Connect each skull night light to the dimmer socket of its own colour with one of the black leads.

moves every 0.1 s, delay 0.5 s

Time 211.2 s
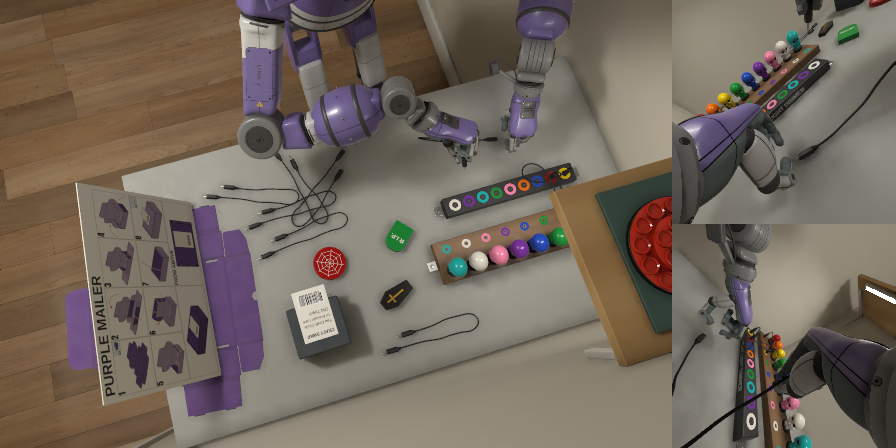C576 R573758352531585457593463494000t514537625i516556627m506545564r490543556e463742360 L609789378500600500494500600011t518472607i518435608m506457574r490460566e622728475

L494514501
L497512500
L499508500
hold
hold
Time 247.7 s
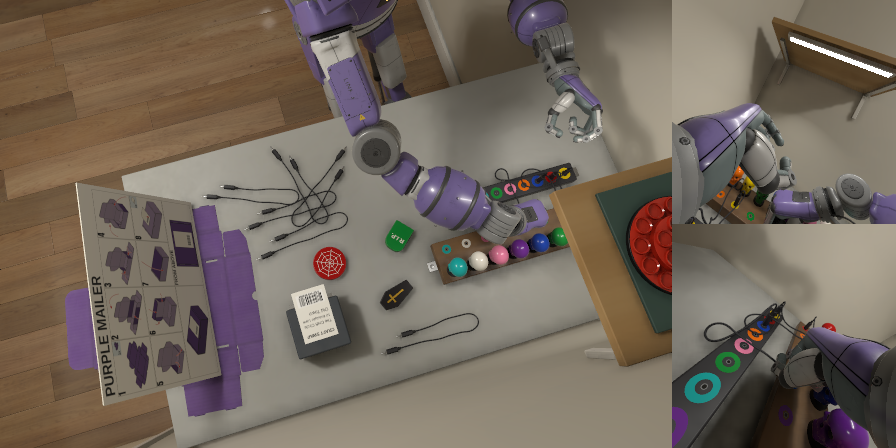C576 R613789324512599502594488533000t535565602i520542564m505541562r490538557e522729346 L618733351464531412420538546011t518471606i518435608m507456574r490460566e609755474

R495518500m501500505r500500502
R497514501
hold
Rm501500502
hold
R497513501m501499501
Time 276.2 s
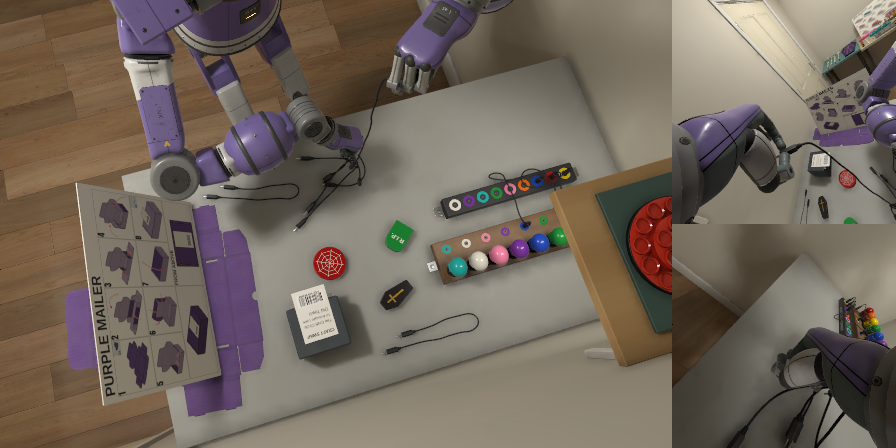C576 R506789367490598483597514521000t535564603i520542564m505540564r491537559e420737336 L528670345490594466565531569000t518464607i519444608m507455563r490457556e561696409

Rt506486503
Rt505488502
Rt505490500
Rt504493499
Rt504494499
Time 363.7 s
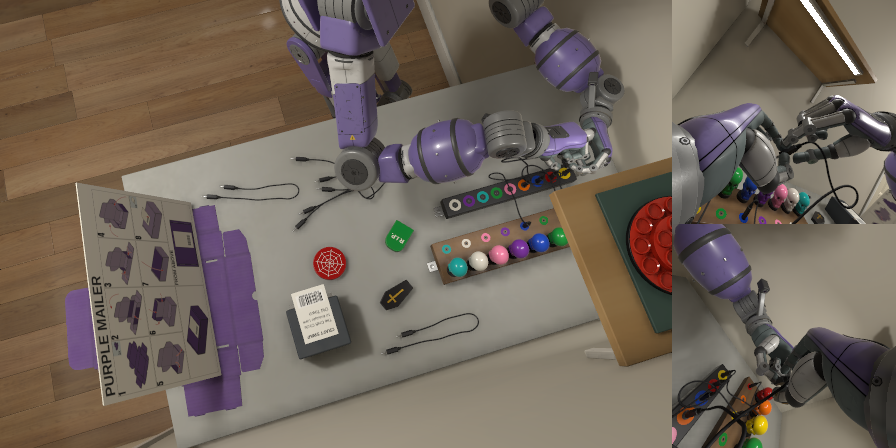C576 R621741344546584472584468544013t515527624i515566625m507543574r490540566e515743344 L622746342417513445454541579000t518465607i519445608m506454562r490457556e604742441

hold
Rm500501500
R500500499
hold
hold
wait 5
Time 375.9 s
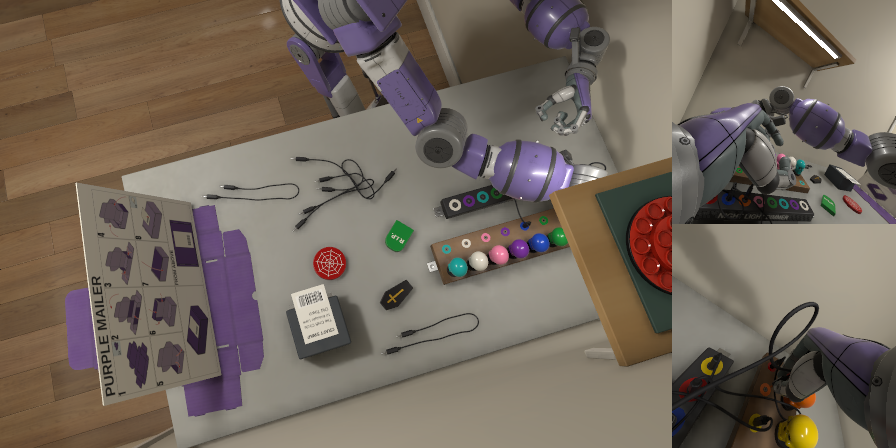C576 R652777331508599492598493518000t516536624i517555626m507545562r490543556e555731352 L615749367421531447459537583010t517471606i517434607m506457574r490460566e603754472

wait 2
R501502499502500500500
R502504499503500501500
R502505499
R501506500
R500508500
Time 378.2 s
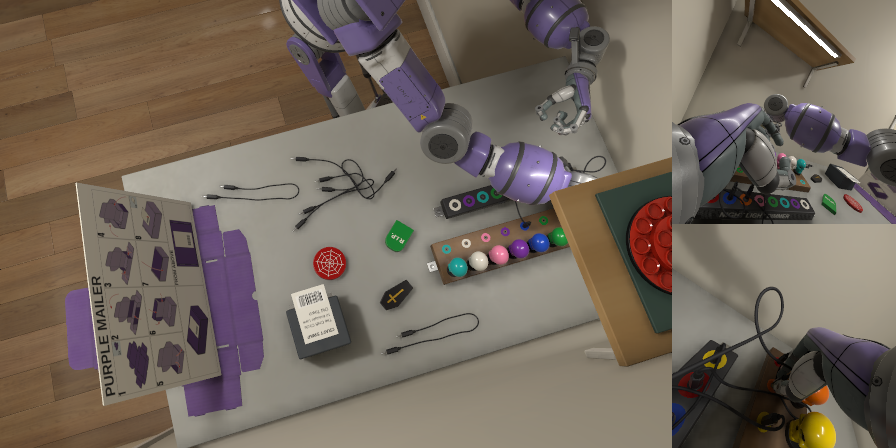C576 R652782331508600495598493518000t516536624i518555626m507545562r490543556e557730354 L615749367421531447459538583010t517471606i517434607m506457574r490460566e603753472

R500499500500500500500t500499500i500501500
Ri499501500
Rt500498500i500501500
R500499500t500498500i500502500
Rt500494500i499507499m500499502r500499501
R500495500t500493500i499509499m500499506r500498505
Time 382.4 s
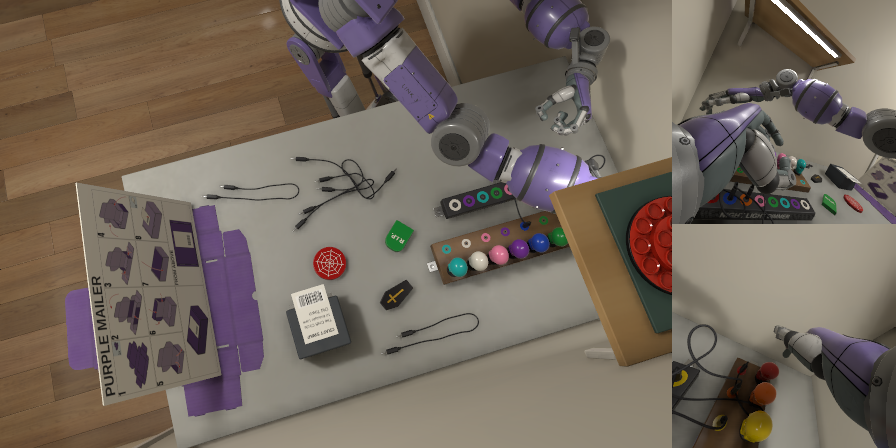C576 R654760320508600499599492509000t557585592i522555604m504573621r486583620e561718348 L615749367421531447459538583010t517471606i517434607m506457574r490460566e603753472

R500502502t499498501r500502495
R498506505t500499500
R496513512500501500500
R492520521501502499500
R490528528501503499500
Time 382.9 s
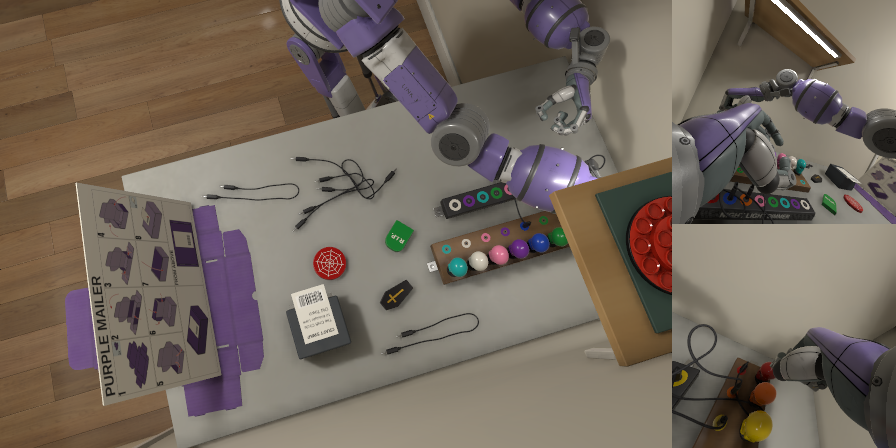C576 R654760320508600499599492509000t534567602i520542565m505540565r490536562e561718348 L615749367421531447459538583010t517471606i517434607m506457574r490460566e603753472

R489535531501503500500
R492537526501502500500
R495539516501501500500
R498533506
R499524501500501500500
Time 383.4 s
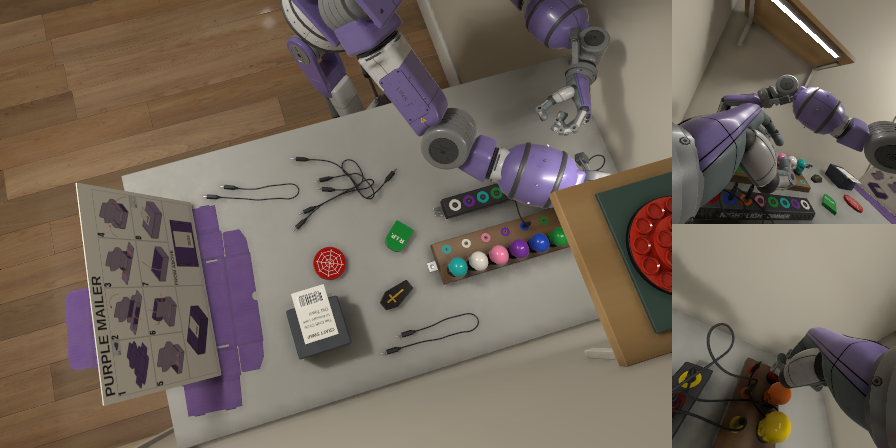C576 R651769329509600499599491507000t535565602i520542564m505540564r490538558e554729350 L615749367421531447459538583010t517471606i517434607m506457574r490460566e603753472

R499515500
R499511500
R499511499
R498512500r500500501
R497514500
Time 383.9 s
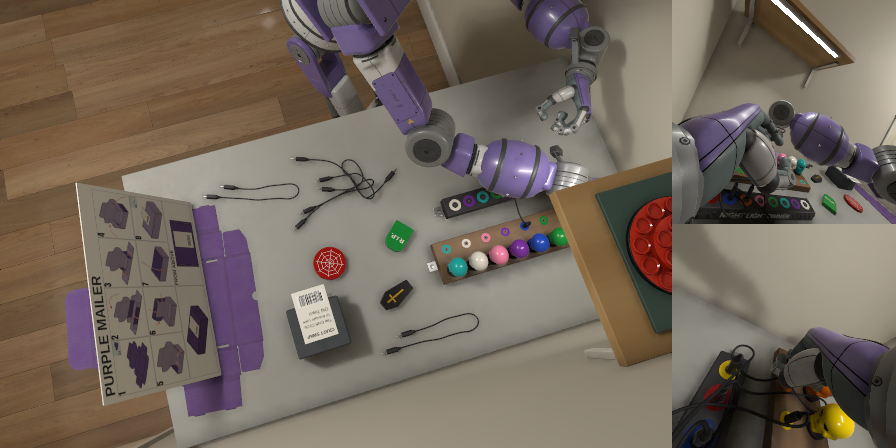C576 R649786336509600500600491504000t535565602i520542564m505540564r490538558e551738356 L615749367421531447459538583010t517471606i517434607m506457574r490460566e603753472

R497517500
R496519500r500500502
R495522500
R495523500
R495523501
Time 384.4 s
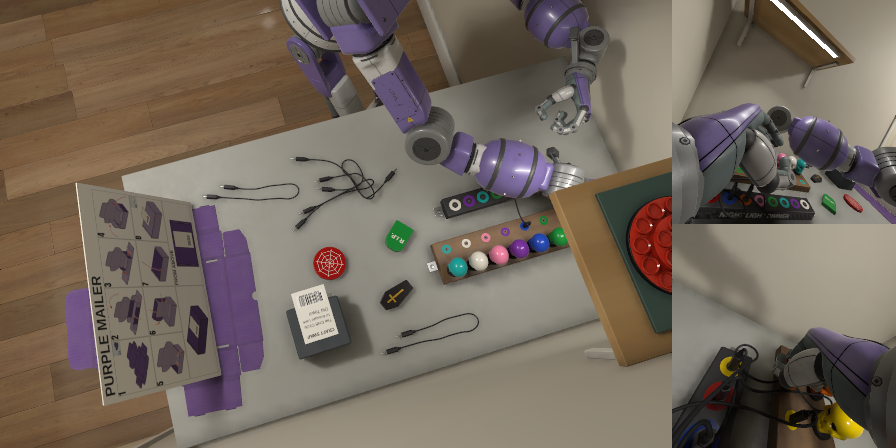C576 R650787336511599498599489504000t535565602i520542564m505540564r490538558e551738356 L615749367421531447459538583010t517471606i517434607m506457574r490460566e603753472

Rm500499500
Rr500501503
hold
R494520501r500501504
R494514501
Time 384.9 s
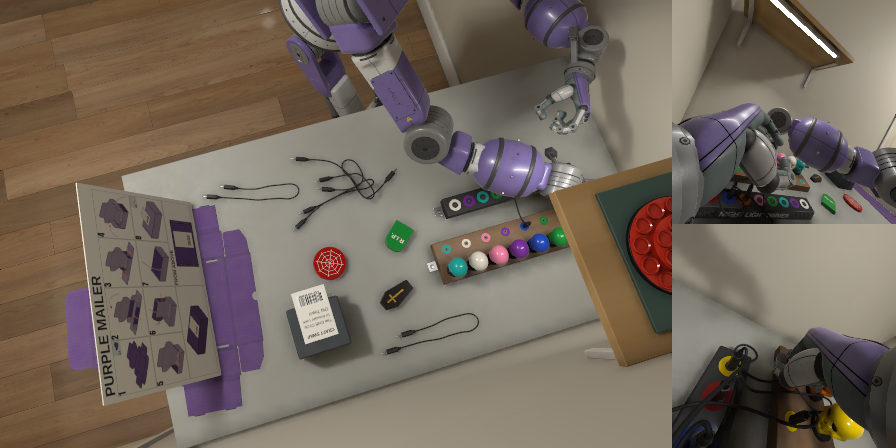C576 R650787336513599497599487504000t535565602i520542564m505540564r490537557e550739357 L615749367421531447459538583010t517471606i517434607m506457574r490460566e603753472

R494512502m500501500r500501504
R494511503
R494512504
R494514504
R495516504
R495518502r500501500
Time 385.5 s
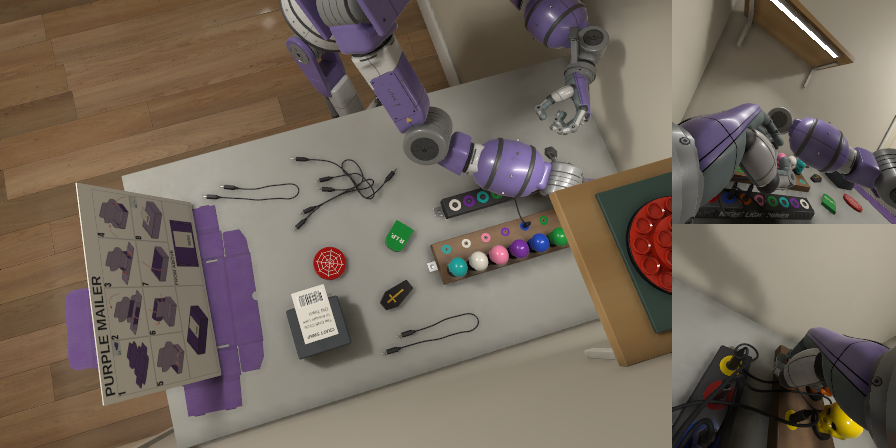C576 R649787336512599497599488504000t535565602i520542564m505540564r490537559e550739356 L615749367421531447459538583010t517471606i517434607m506457574r490460566e603754472

R495520501
R495522501
R495523502r500500499
R496522502
R495523502m501499499
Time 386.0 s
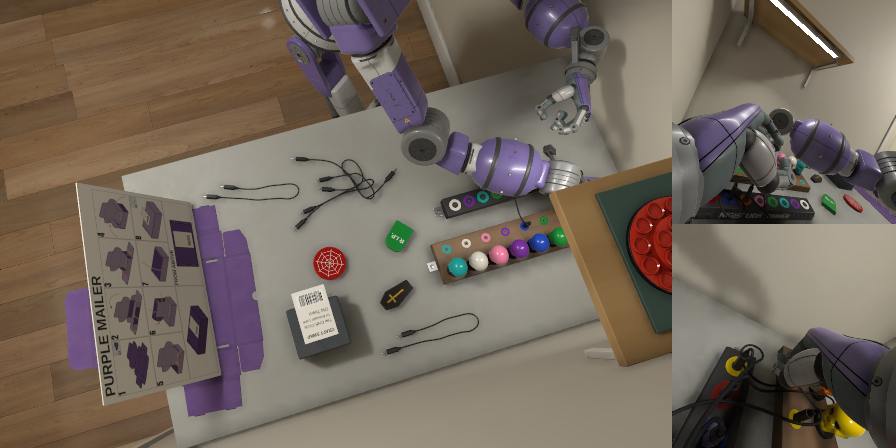C576 R649787337512599498599488504000t535565602i520542564m505541564r490538561e549740357 L615749367421531447459538583010t517471606i517434607m506457574r490460566e603753472

hold
hold
Rr500500501
R495514502503500504500
R498497501501500501500m499500501
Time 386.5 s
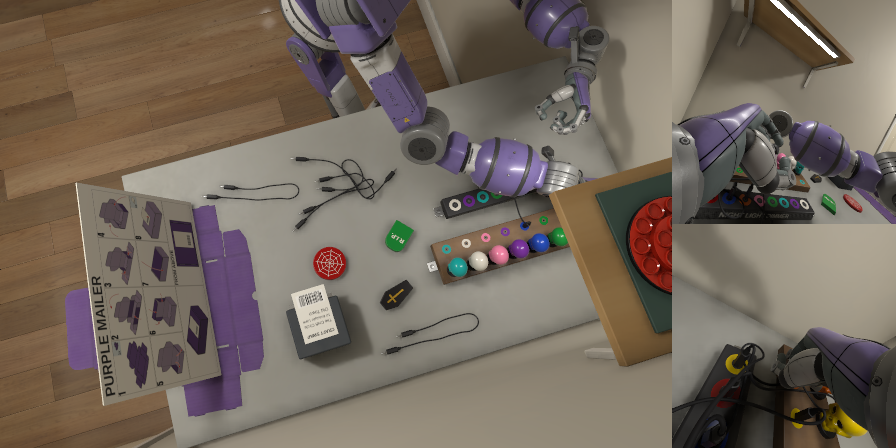C576 R649789337513599497599487504000t535565602i520542564m506540563r490538558e549740357 L615749367421531447459538583010t517471606i517434607m506457574r490460566e603753472

R499481501500500500500
R497465501
R485461504
R470468508502500501500r500500499
R458478511502500502500
R452490513502500503500
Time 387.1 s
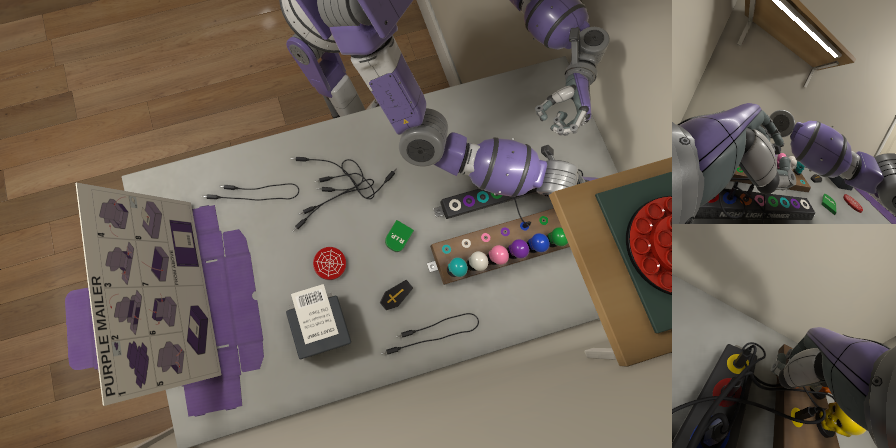C576 R649786337513599496599487504000t535565602i520542564m505540564r490538559e547741356 L615749366421531447459538583010t517471606i517434607m506457574r490460566e604754472

R451504514
R451516513502500502500
R460526511502500502500
R474534507
R487532503501499502500
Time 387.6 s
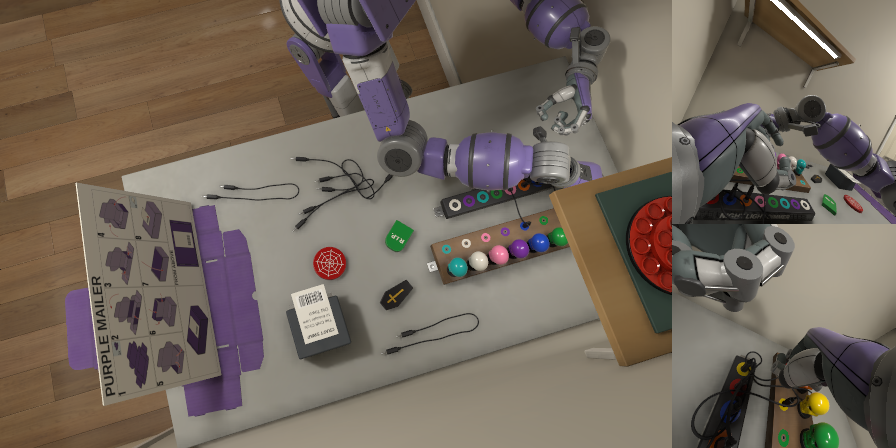C576 R633771342512599498599488503000t535565602i520542564m505540564r490538558e533745351 L615749367421531447459538583010t517471606i517434607m506457574r490460566e604753472

R495524502
R499515501
R499511500
R498512500m500501501
R498514501
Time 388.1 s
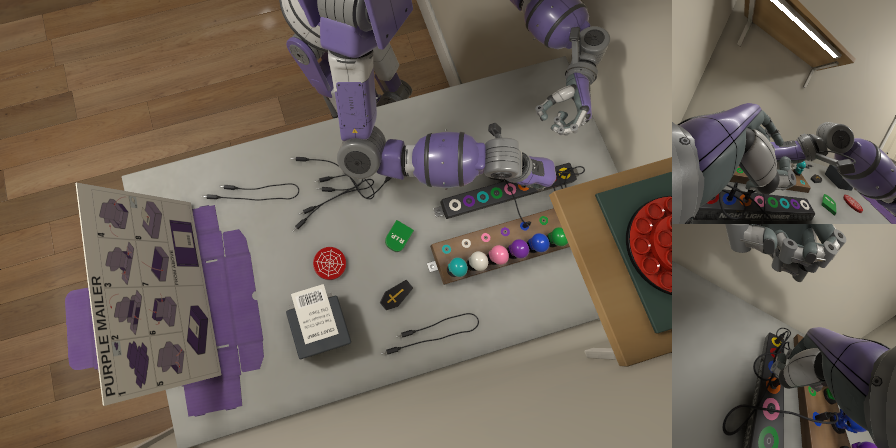C576 R615783347509600500600491503000t535566602i520542564m505540564r490538558e515752354 L615749367421531447459538583010t517471606i517434607m506457574r490460566e603753472

R498516501i500501499
R499514501
R499512501
R499513502500500501500i501500501
R498514502
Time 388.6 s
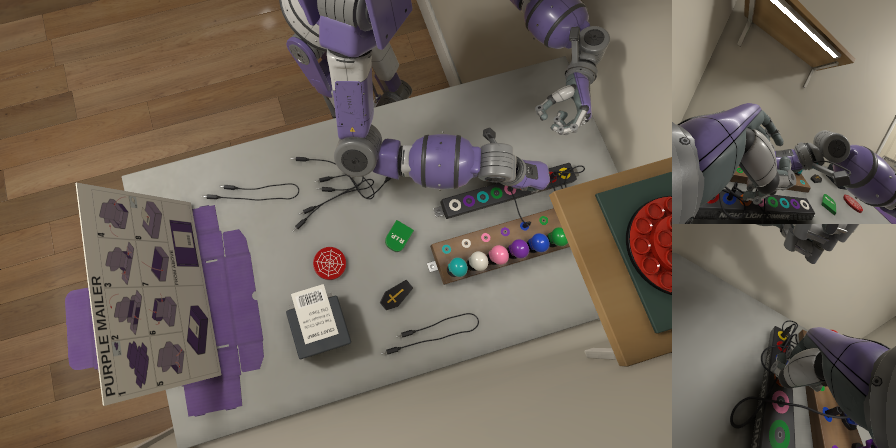C576 R615787347510600500599490503000t535566602i520541564m505541563r490538558e514752355 L615749367421531447459538583010t517471606i517434607m506457574r490460566e603753472

Rm501499502
Ri500500502
hold
hold
Ri500500502m499499502
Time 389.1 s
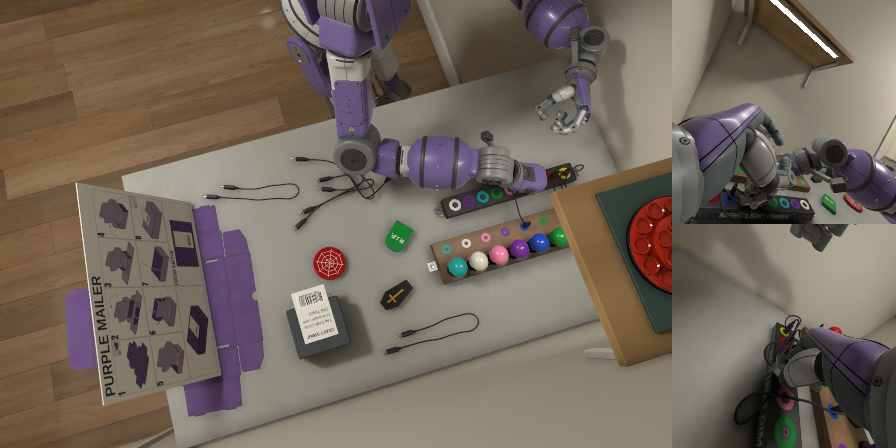C576 R615789346511599499599489503000t535566602i521542562m505541563r490538558e514753356 L615749367421531447459538583010t517471606i517434607m506457574r490460566e603753472

R498505502500500502500
R500492501500500501500 L500500500501500499500
R499474501501501499500i499500502m499500501 L496502503503499495500
R497455503502502498500 L491504508505498490500
R487458507506504498500i500499500 L484507513508496484500
R476475512511507497500i500500499m500500499 L478510517511495477500
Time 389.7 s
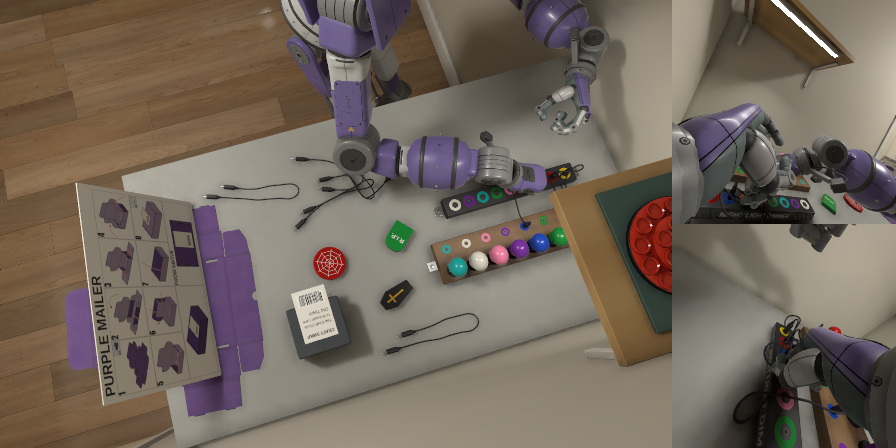C576 R615789346511599499599489503000t535566602i521542563m506540563r490538558e513753355 L615749367421531447459538583010t517471606i517434607m506457574r490460566e603754472

R470491516514508497500 L475512519513494475500
R469498517514509497500 L475511519512495475500
R475500513512507497500 L480509515509496480500
R484499508508505498500 L488506509506497487500
R492498504505503499500 L494504504504498493500
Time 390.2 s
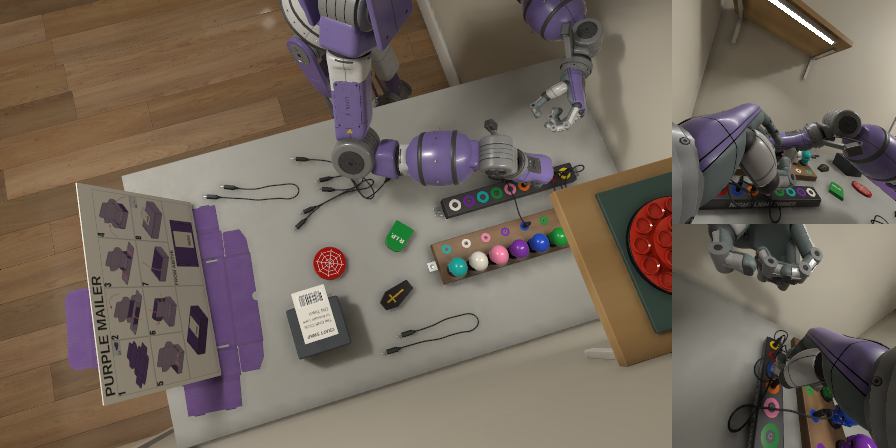C576 R612774349514599505599486497000t535565602i520542564m505540565r490538558e509752354 L611752371431550448463537585010t517471606i517434607m506457574r490460566e605753483

hold
hold
R500500500
hold
B499499497
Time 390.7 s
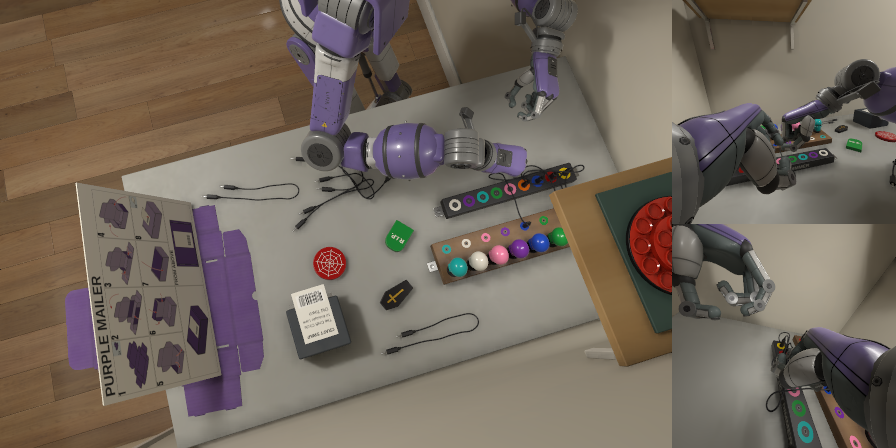C576 R599772356521595522597483482000t535565602i520542564m505540564r490538558e496754359 L602757378458578454468535588010t517471606i517434607m506457574r490460566e604752492

B498498487
B496497473
B494496459
B492495447
L499500501 B491494439
B490493431
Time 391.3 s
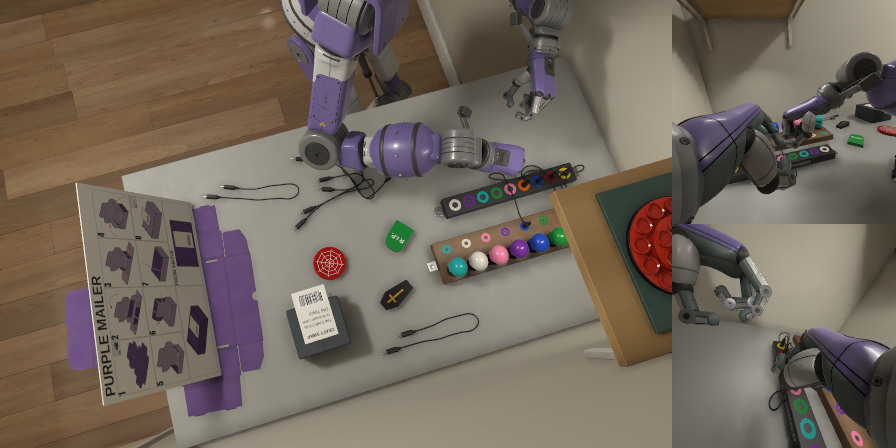C576 R598771356522595523597483480000t535565602i520542564m505540564r490538558e494754359 L601757378458579455469534589010t517471606i517434607m506457574r490460566e604752491

B489492427
B488492424
B488492425
B489493430
B491494438
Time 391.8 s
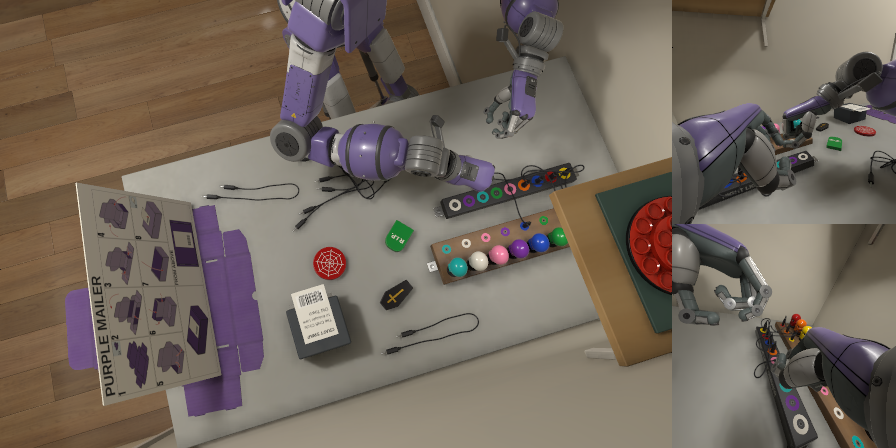C576 R576771344525595519591483463000t535565602i520542564m505540564r490538558e472754367 L583757366451579463486534593010t517471606i517434607m506457574r490460566e607752474

B492494445
B494495457
B496497470
B498499486
hold
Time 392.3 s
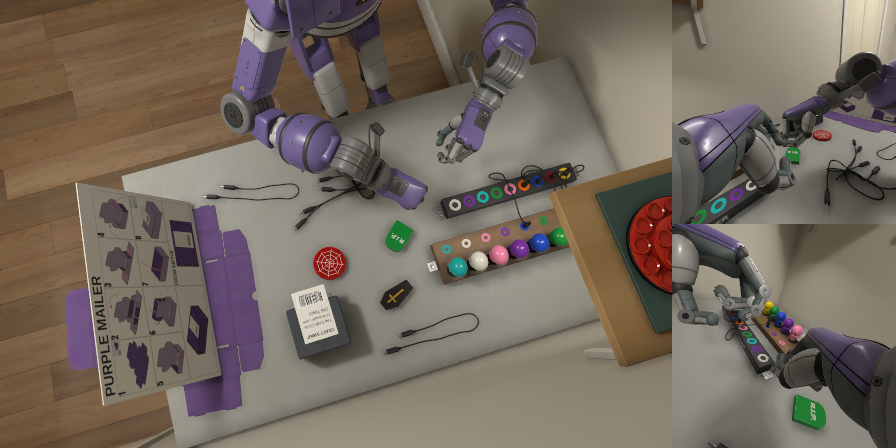C576 R540771334530595511578483440000t535565602i520542564m505540564r490538558e447754384 L553757353443579478511534593010t517471606i517434607m506457574r490460566e604752452

hold
hold
hold
Ri501499501
Rt499493507i500494514m501501500
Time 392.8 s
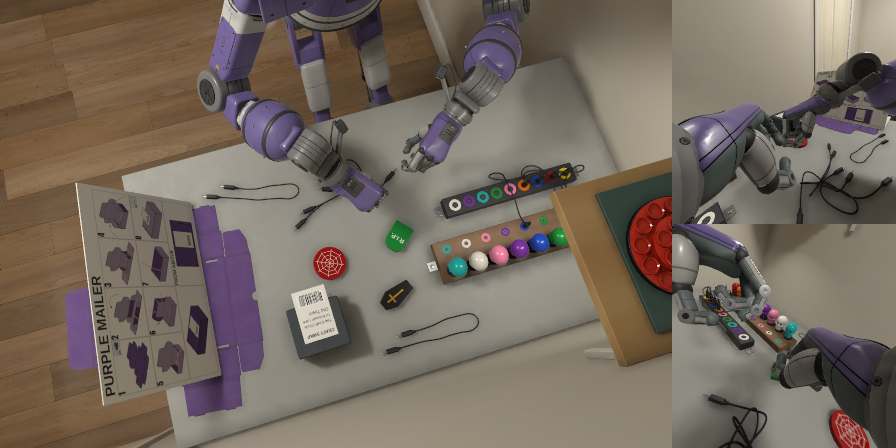C576 R524771333531595508571483432000t535565602i520542564m505540564r490538558e439754392 L539757351441579484522534591010t517471606i517434607m506457574r490460566e602752445

Rt498474518i500502543m501501503r500500502
Rt490447523i498534559m501502507r500501504
Rt485438515i498562548r500502506
Rt486449503i495562518m500503507r500502506
Rt488470497
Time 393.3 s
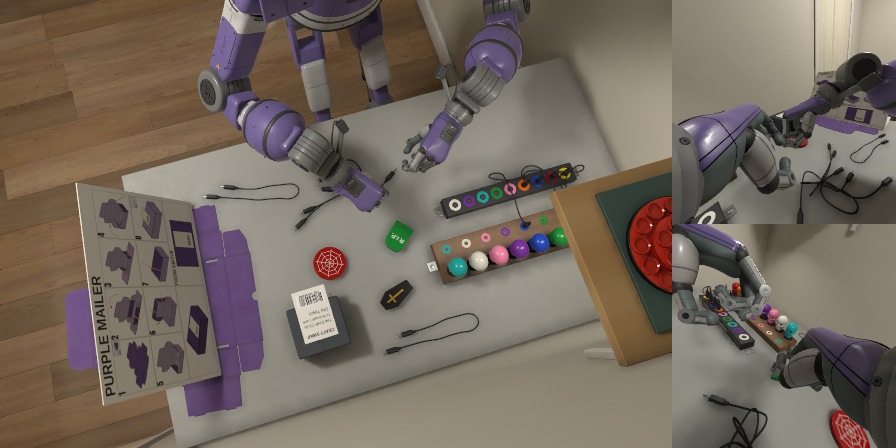C576 R525771333531595508571483432000t535564604i521540566m505540564r490538558e439754392 L539757351441579484522534591010t517471606i517434607m506457574r490460566e602752445

Rt493487497i497513496
hold
hold
hold
R498501501t500503501i500496501 L500502501501498499500
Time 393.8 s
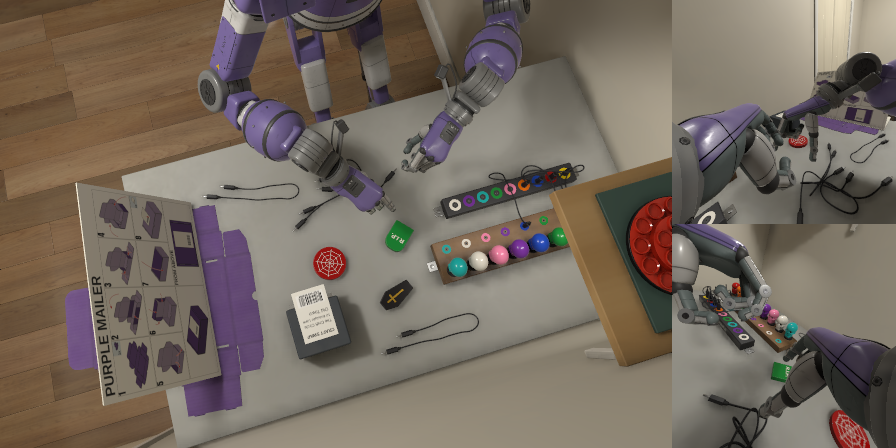C576 R525771333531595508571483432063t519493624i516599626m506543573r490540566e439754392 L539757351441579484522534591010t517471606i517434607m506457574r490460566e602752445

R495502503500501501500t500508501i500491501 L500505501503494497500
R491503506499503503500t500511501i500488501 L499509503505489495500
R488504509499504505500t500512500i500493499 L498513504508484492500
R484505511500504506500t500511500 L498516506510480490500
R481507513500504506500t500512500i500494499 L499518506512476488500
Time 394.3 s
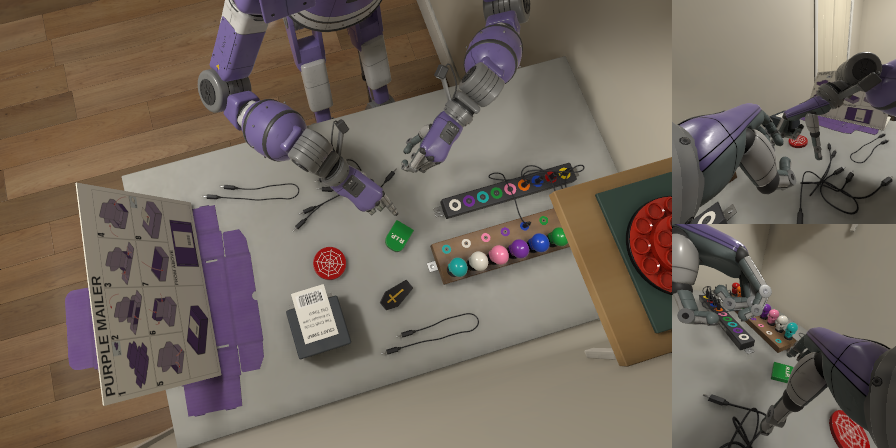C576 R524771333531595508571483432070t515488623i515603625m506544574r490540566e439754392 L539758351441580484521534592010t517471606i517434607m506457574r490460566e602752445

R480507514499505506500t500513500i500489500 L500519506512475488500
R479508514499505507500t500512500i500488500 L500520506512474487500
R478508515499505508500t500511500i500488500 L499521506512475487500e467508487
R477508515499506508500t500509500i500488500 L499522506513475487500e475503481
R477508515499506507500t500508500i500488500 L500523505512475487500e474502481
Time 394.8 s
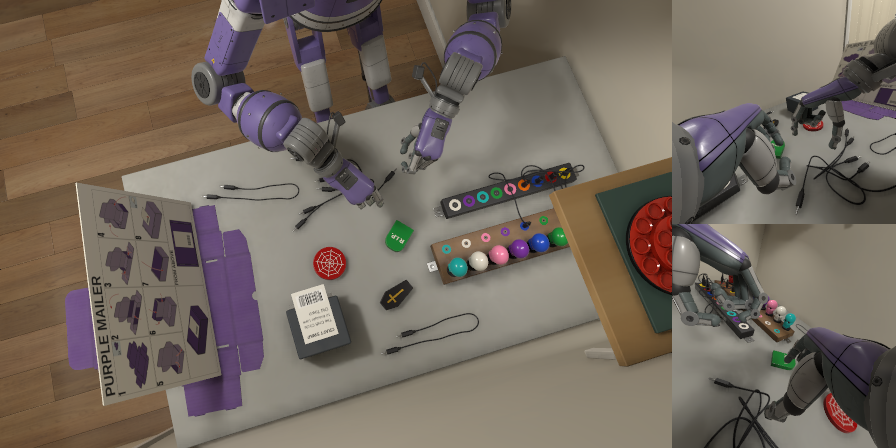C576 R517774338523597505568488427045t515506624i515589625m506544574r490540566e434753398 L539765353460590482495518598010t517471606i517434607m506457574r490460566e590759446

R478509515499505507500t500509500i500494500 L500524504511476488500e469502484
R479508515499505507500t500503500i500495500 L499526503510481490500e473501488
R482507513499505507500t500504500 L499525502508486493500e481500493
R487505509500504505500t500502499i500495499 L500522501504492496500
R493503505500502503500t501508498i501490497m500500498r500500498 L501516500
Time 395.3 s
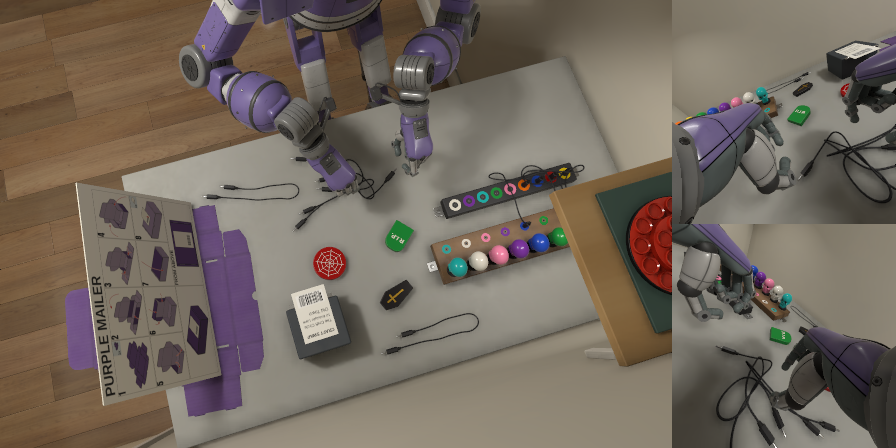C576 R505778346510599501561495421020t515522624i515570626m506544574r490540566e427751408 L541777357488599490452503588010t517471606i517434607m506457574r490460566e573763440

Rt500501500i500498500m500500501r499500500 L500508500
Ri499503501m500500501r500500501
R500500500m500500501r500500501
hold
Ri500501500
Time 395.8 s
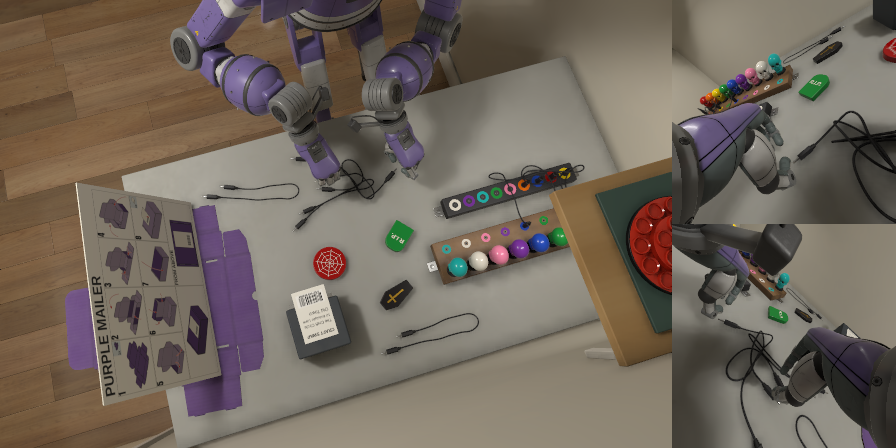C576 R496781352501600500555500416009t515529624i516562625m506544574r490540566e424749416 L541789358500600500434500575010t517471606i517434607m506457574r490460566e564763437

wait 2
L499502499
L498505498
L496508495
L495511493
L495513494
L496514497
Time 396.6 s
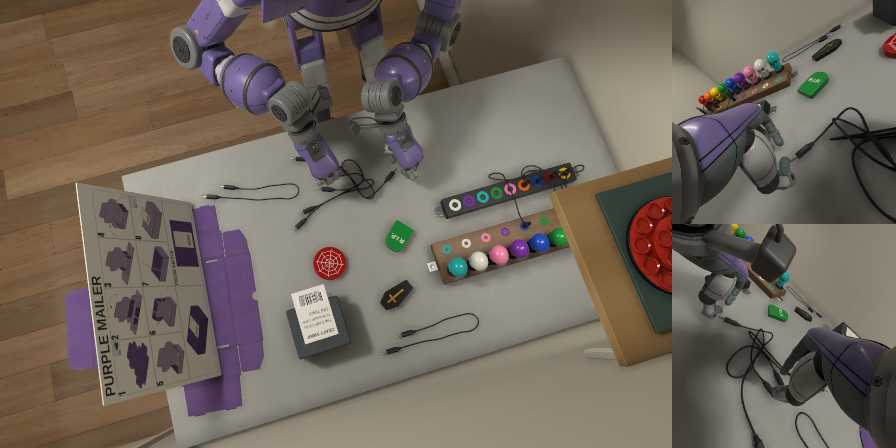C576 R496782352500600500555500416010t515529624i515564625m506544574r490540566e423749416 L541790358500600500434500575010t517471606i517434607m506457574r490460566e564763438

L498511498
L500507499
L500503500
Li500500501
hold
